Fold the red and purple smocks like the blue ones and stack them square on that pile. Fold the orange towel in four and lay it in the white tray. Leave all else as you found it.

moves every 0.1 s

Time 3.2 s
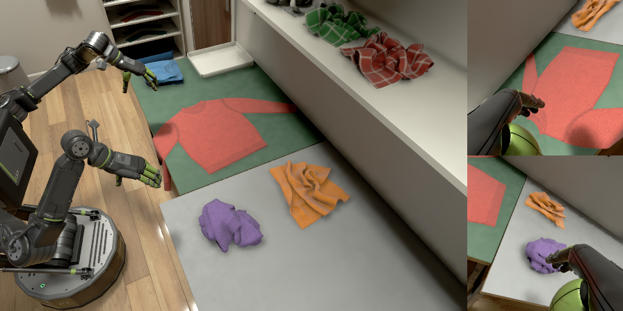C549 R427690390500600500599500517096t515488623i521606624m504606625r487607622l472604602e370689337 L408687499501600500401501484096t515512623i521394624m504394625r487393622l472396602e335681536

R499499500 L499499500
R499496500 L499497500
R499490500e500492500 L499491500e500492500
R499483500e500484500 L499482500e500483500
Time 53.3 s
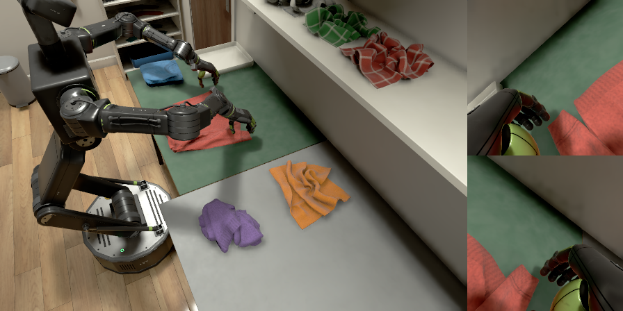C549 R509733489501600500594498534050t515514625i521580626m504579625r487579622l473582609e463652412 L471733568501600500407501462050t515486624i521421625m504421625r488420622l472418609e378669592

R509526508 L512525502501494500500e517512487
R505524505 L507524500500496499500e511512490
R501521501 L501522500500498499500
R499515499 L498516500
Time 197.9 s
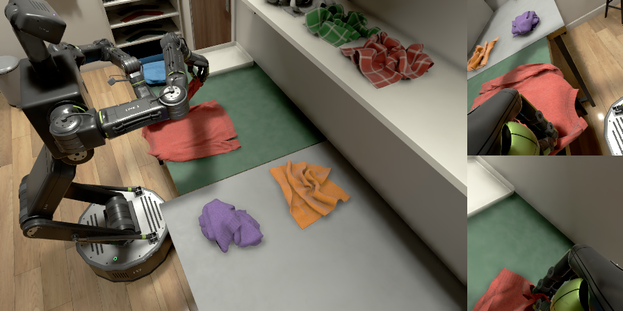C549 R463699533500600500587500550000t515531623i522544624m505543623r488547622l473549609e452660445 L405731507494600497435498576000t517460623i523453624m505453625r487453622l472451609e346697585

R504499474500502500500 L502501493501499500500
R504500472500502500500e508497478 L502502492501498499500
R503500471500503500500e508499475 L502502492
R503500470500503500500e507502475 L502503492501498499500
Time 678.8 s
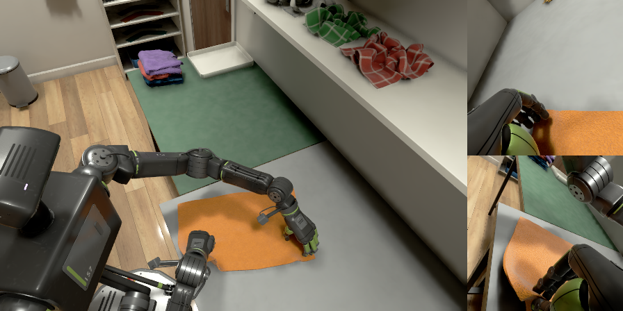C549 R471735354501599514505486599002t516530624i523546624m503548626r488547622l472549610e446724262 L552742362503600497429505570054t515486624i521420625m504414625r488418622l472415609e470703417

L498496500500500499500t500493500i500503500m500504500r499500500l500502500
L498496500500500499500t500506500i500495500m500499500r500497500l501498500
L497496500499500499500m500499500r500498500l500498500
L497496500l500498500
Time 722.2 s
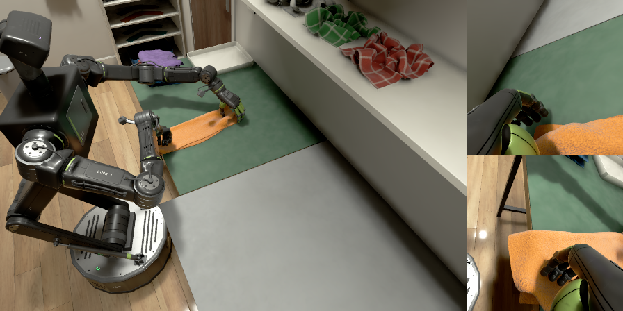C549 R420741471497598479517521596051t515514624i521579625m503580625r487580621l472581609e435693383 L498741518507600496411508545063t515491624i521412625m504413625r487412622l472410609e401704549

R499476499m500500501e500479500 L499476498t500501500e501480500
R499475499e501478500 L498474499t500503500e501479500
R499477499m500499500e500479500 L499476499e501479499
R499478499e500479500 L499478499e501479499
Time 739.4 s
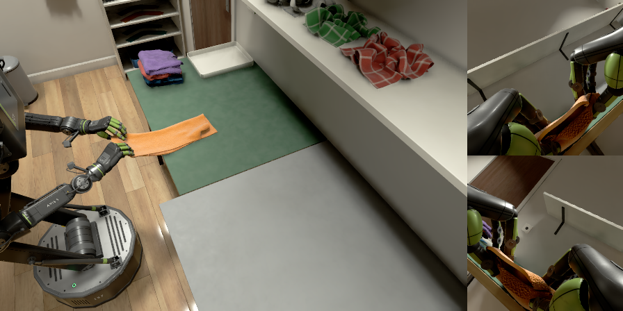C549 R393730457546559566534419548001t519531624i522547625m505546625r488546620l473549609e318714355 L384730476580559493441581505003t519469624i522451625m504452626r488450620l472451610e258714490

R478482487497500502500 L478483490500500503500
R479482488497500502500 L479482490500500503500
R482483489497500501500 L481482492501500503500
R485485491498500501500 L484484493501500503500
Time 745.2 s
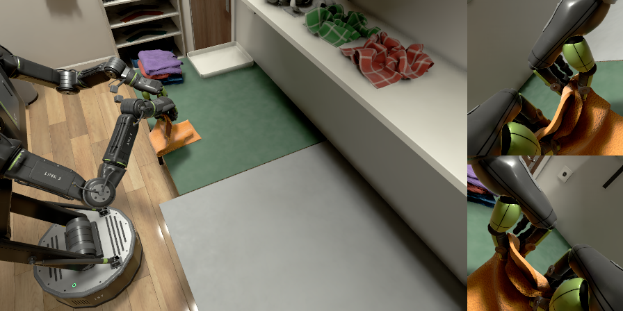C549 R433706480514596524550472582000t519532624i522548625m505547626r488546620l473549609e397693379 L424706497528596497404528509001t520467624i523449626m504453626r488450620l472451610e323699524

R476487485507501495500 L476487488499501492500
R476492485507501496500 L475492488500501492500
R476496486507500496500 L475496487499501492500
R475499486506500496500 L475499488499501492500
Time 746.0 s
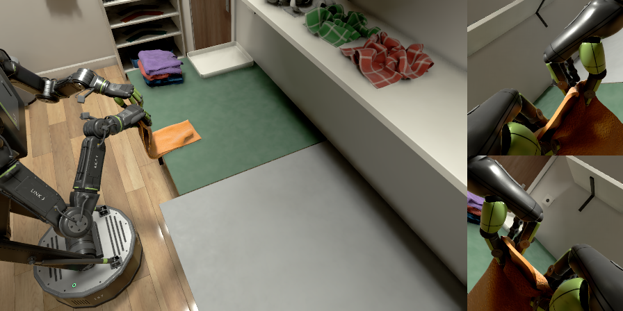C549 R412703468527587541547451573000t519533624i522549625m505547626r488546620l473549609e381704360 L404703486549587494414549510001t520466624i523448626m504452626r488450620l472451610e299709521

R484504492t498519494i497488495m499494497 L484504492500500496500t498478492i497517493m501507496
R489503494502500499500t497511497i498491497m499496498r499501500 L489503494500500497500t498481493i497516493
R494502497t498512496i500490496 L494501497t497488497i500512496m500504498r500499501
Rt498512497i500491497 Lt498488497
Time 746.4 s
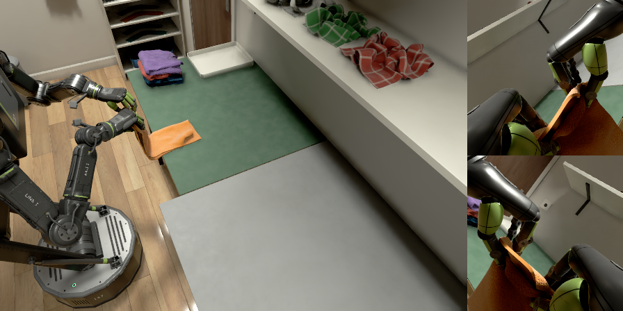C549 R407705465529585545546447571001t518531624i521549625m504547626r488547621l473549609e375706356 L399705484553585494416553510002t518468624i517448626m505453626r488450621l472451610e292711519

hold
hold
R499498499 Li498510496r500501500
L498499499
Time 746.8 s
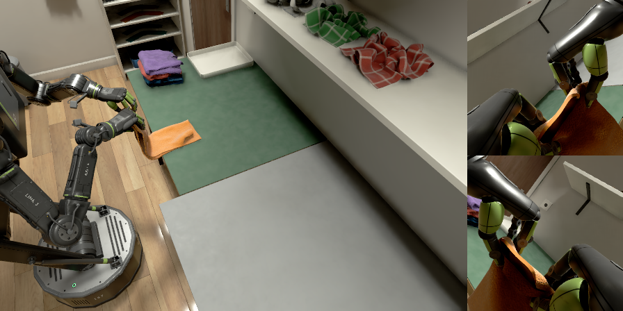C549 R407705465528585545546447571001t518532625i521550625m504547626r487547621l473549609e375706356 L399705484553585494416553510002t519469625i522450626m504453626r488449621l472451610e292711519

Lt497483495i498511496m501505498
L498499499t497486496i498510497m501504498
Lr500501500
hold
hold
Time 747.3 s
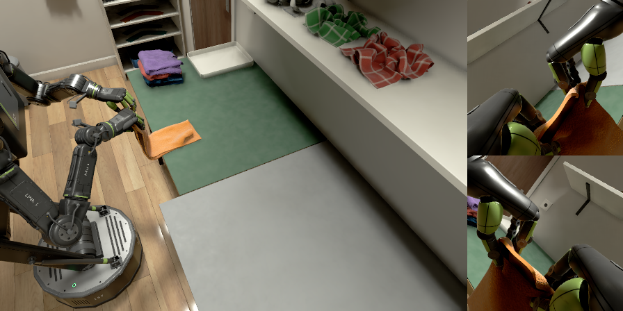C549 R407705465528585545546447571001t518532625i521550625m504547626r487547621l473549609e375706356 L399705484553585494416553510002t519469625i521449626m504454626r488451621l472451610e291711519

R500500500 L500499500
R504500502499500500500 L504500502500500501500r500501500
R509501505497500501500 L509501505501500503500
R516502509495500503500 L515502509501500506500
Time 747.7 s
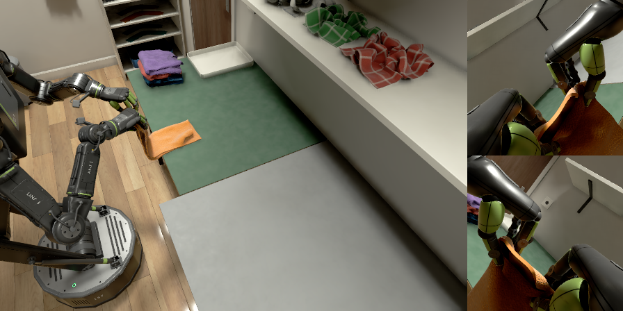C549 R410705467527587542547450573001t518532625i521550625m504547626r487547621l473549609e377706358 L402706485550587495414550510002t519469625i521449626m504454626r488452621l472451610e294710520

R520503512494500504500t498513496i499490496 L520503511501500507500t498485496i499511496r500501500
R522503512493500504500t498516494i499488495 L523503512501500508500t498482494i499512495m500504497r500501499
R523503512493499504500t499518494i499487495m501495497 L522502512501500508500t498479493i499514495m500505497r500502499
R522502512494499504500t499521492i499486494m501494496r501499500 L521502512501500508500t499477492i499515494
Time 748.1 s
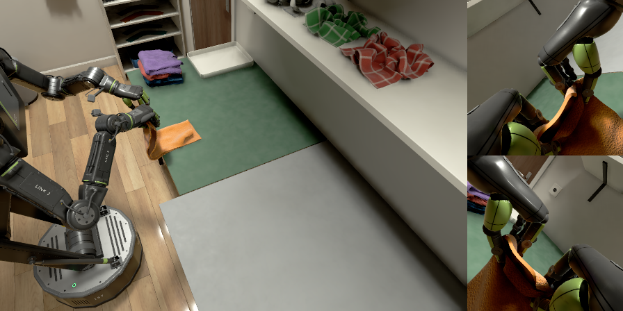C549 R421708473521592533549461578001t518532625i521549625m504546626r487547621l473549609e386702366 L412708490539592495409539511002t519469625i522450626m504453626r488453621l472451610e306706523

R522502512494499504500t499523491i498485493 L521503512501500508500t499475491i498516493m501506497
R522504511493498504500t500526490i498485493m500493496 L520503511501500508500t498472489i495516493m501507496
R521505511493498504500 L520504511502500507500r500501500
R520506510493499504500 L520507512502500507500
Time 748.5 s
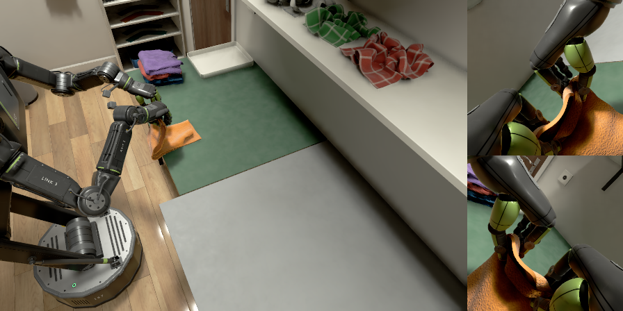C549 R430710478514596524550472582000t518532624i520549625m503546625r488546621l473549609e394697375 L421710495528596497405528512001t520468625i523450626m504454625r488454620l472451610e318702524

R520508510493499503500 L519509512501500508500
R519512510493499503500t500525490 L517511511501500508500r501501500
R519514509493499503500 L516514511502500507500
R518515508493499503500 L516516511502500507500
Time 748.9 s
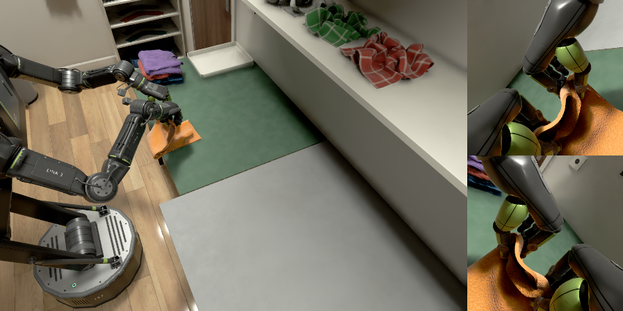C549 R438716483508599514549484586000t518532624i520549625m503546625r488546621l473549609e398692384 L429716500516599498402516512001t520468625i523450626m504454625r488455621l472451610e327697523

R518516508493499503500 L516517511502500508500
R518517508493499503500 L515517511502500508500
R517518508493499503500 L514518511502500508500
R515519507492499504500 L513519510502499508500
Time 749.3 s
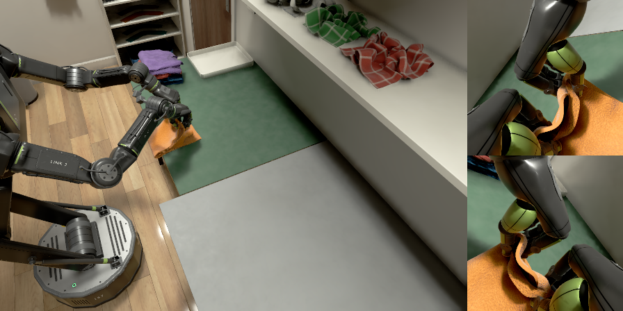C549 R445724487501600504548496588000t518532624i520549625m503546625r488546621l473549609e400688394 L436724503504600499401504512001t520468625i523450626m504454625r489455621l472451610e336693520

R515519505492499504500 L511519509502499509500
R513518504492499503500 L509518509502499508500
R511516503493500502500 L507516508502499507500
R508512501495500501500 L504513507502499506500
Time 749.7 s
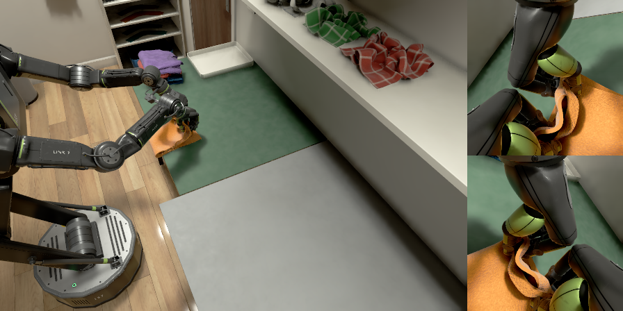C549 R449732490495600494547508588000t518532624i520549625m503546625r488546621l473549609e401682406 L441732506493600500401493511001t520468625i523450626m504454625r489455621l472451610e344688516

R506509499496500500500 L502509505501499504500
L500505504501500502500
hold
hold
hold
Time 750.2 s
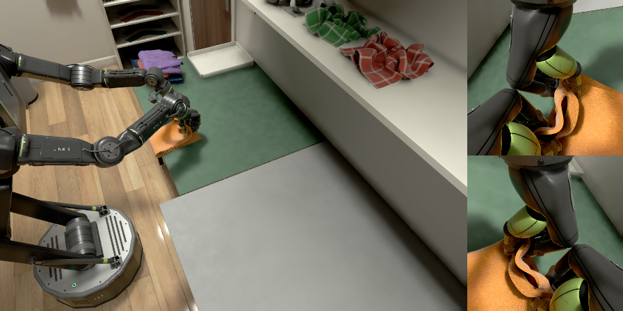C549 R450733491495600492547509588000t518532624i520549625m503546625r488546621l473549609e400680409 L442733506491600500401491511001t520468625i523450626m504454625r489455621l472451610e347686514

R502504497 L498504503
R503507498499499499500 L499507503501501500500
R503508498500498499500 L500507503
R502507498 L500507502501501500500
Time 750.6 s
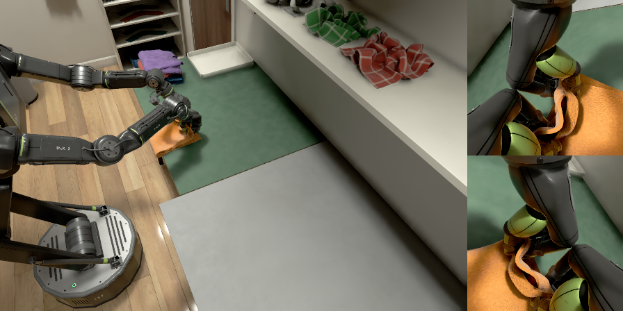C549 R451736491495600493546509589000t518532624i520549625m503546625r488546621l473549609e400680411 L443736507491600500401491511001t520468625i523450626m504454625r489455621l472451610e347686513

L499504502
R500501497
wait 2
Rt499522492i500488495m502497498r499502500l499502500 L498500502t498475490i497513494m500503497r499498500l500498500
R501501497500500498500t498508497i501503500m501509501r499508501l497509501 L499501502502501500500t497490496i498500499m500491500r499492501l498490501
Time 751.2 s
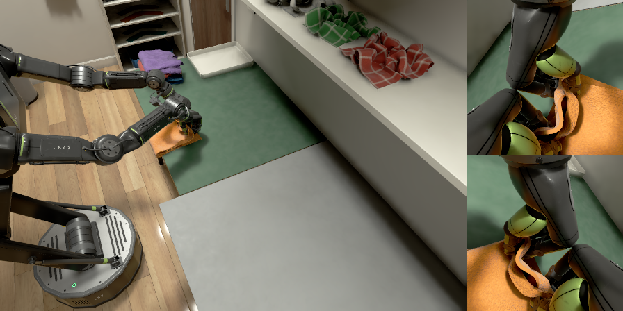C549 R451736491495600493546508589000t519532624i521549625m503546625r488547621l473550609e400680411 L443737507492600500401492512001t520469625i523450625m504454625r488455621l472450609e347686513

R503501498t496493500i501517502m500521501r499523502l498520501 L500501503501501499500t496506499i499483501m500479501r499475502l499478501
R504500498t495487500i499524500m500521500r499526501l500522500 L500500503501500499500t495512500i499479501m500476502r499473501l500478500
R503499500501499499500t496484501i498522499m501516499r500519500 L501499503t496516500i498479499m501482499r500480500l501487499
R502499500t499490500i499512498m501511499l501509499 L502499502500500499500t498510500i499487498m500490499l502492499
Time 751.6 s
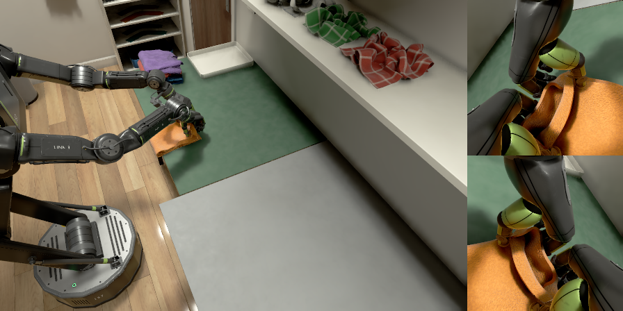C549 R454737491497600494545507589033t515522624i522571626m504569626r487573622l471572610e400680412 L444737508493600501401493512033t515478624i521430626m504430626r487428622l471428610e348686513

R502500500501500499500t500497500i499504500l501505499 L502499502t500503500i500495499
R502499500m500503500 L502499501500500498500i501500500
R502499500501500499500i500499500 L501499501i500501500
R502499500 L501500502500500499500
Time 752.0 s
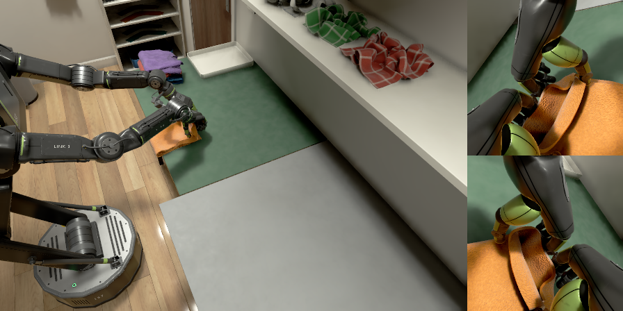C549 R455737492498600495545505589041t515519624i521575626m504575625r487575622l472577609e400679413 L445738509495600501401495512041t515481624i521425625m504425625r487425622l473423610e348685512

R501499500501500499500 L502499502500500499500
R501499500 L501499501500500499500
R501499499501500500500 L500499501500500499500
hold
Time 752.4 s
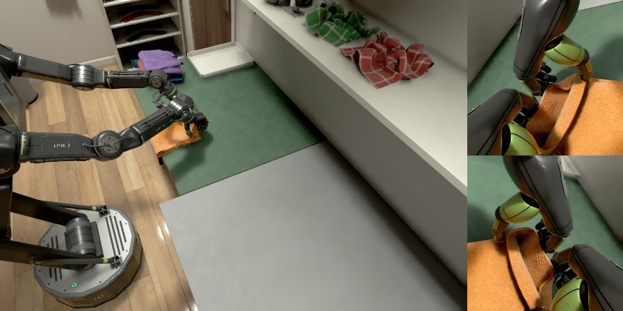C549 R457738492498600497545504589041t515519624i521574625m504574625r487575622l472577609e399678414 L446738510496600501401496512041t515481624i521425625m504425625r487425622l473423610e349684512

R499499499
hold
hold
hold
hold
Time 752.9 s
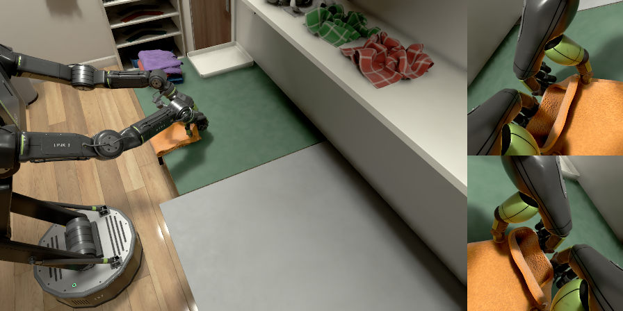C549 R457738492498600497545504589041t515519624i521574625m504574625r487575622l472577609e399678414 L446738510496600501401496512041t515481624i521425625m504425625r487425622l473423610e349684512

R498498498
R497497497
R496498497
hold
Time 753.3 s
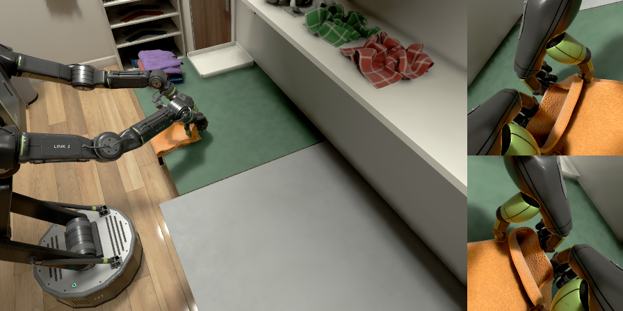C549 R456738492498600497545504589041t515519624i521574625m504574625r487575622l472577609e400679413 L446738510496600501401496512041t515481624i521425625m504425625r487425622l473423610e349684512

hold
hold
hold
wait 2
R501497501503501498500 L502498501500499496500
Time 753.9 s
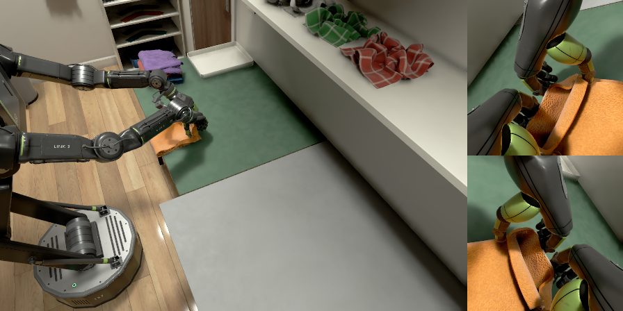C549 R456737492499600497545503589041t515519624i521574625m504574625r487575622l472577609e400679413 L447738510497600501401497512041t515481624i521425625m504425625r487425622l473423610e349684512

R505496502506502496500 L505497502499498493500
R509496503509502495500 L508497504499498490500
R512497505511502495500 L512496505499498488500
R516498506511502494500 L515497508499498488500
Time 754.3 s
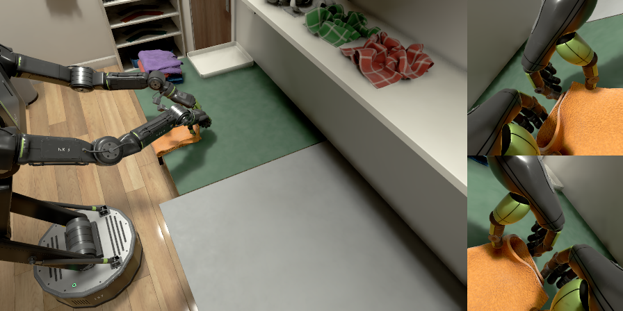C549 R462737495506599511548487587041t515519624i521574625m504574625r487575622l472577609e399681411 L452737513513599499401513509041t515481624i521425625m504425625r487425622l473423610e347687512

R517497507511502494500 L517497509499498488500
R514494505510502494500 L512494509499498488500
R509491501509501494500 L506491508499499489500
R505484497508500495500 L501484506500500491500
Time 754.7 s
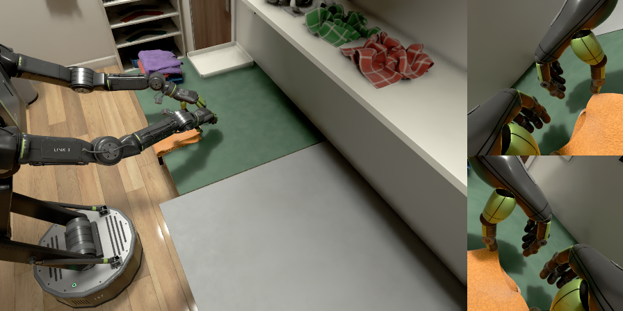C549 R468734497515596525548471583041t515519624i521574625m504574625r487575622l472577609e398682412 L458734517529596498405529506041t515481624i521425625m504425625r487425622l473423610e346687512

R503477495507500496500 L498477504500500492500
R500477493505500497500 L496477502500500494500
R497479493504500498500e504504483 L495480501500500496500
R495481493503501498500e504503483 L493481499499500496500
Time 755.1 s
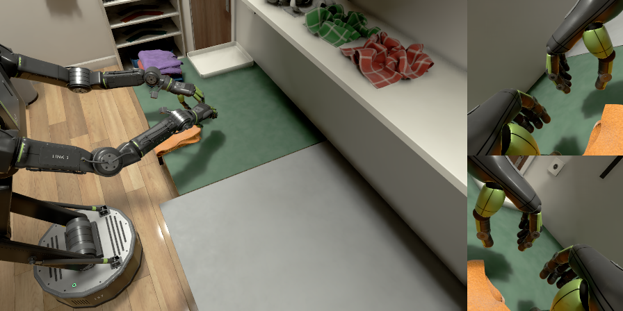C549 R469724495519593532547463580041t515519624i521574625m504574625r487575622l472577609e400685404 L457725518537593498407537506041t515481624i521425625m504425625r487425622l473423610e342690516

R494482492503501499500e502505485 L491483499499500497500
R492482492503500499500 L489483498500500497500
R490483491502501499500 L487483496500500497500
R487482491502501499500 L486482495e488505508
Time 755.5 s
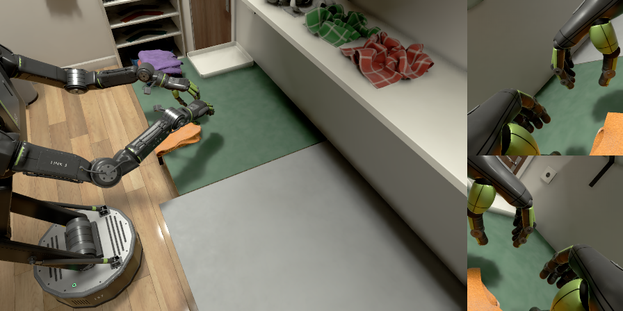C549 R466717492521591535547459578041t515519624i521574625m504574625r487575622l472577609e399688396 L452717517541591498409541506041t515481624i521425625m504425625r487425622l473423610e336693518

R485484489502501499500 L484483494499500498500e487505508
R483484488502501499500 L482484492
R482485489501501499500 L480486492500500499500
R482487489500501500500 L480487492500499499500
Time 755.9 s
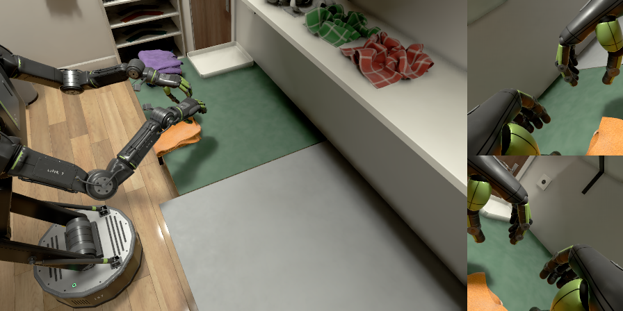C549 R459711487523590537548456576041t515519624i521574625m504574625r487575622l472577609e397693388 L445711515543590498410544505041t515481624i521425625m504425625r487425622l473423610e329697521

R482489490500502500500 L482489492
R486492492 L486492493
R490495495 L490494495
R494497497 L495497497
